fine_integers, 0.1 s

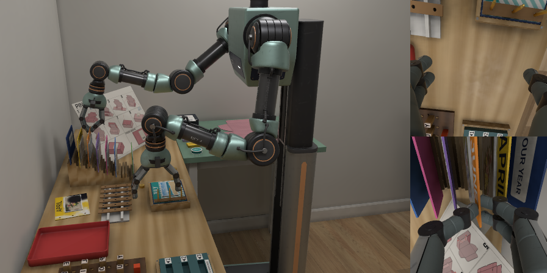R 685 -147 198, 24 3 -97, 96 10 24, 0, tips 0 -7 145, 12 7 146, -12 7 146. L 420 266 119, 3 -11 -99, -99 -17 -1, 118, tips 0 68 146, 12 -67 147, -12 -67 147. Base. Camera 375 1346 668, -9 -94 -33, -99 10 -1
68486,-14725,19773,19868,22002,2753,0,0,-707,14469,1152,700,14615,-1152,707,14569,41950,26638,11947,23499,-19800,1508,11800,0,6834,14565,1152,-6672,14704,-1151,-6680,14674,0,0,0

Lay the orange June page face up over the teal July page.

68544,-14769,21926,20763,22863,2757,0,0,1098,13471,1151,-751,13963,-1152,-647,13949,41953,26636,11942,23496,-19796,1493,11816,0,6833,14570,1152,-6694,14697,-1152,-6634,14681,-8,-3,-1
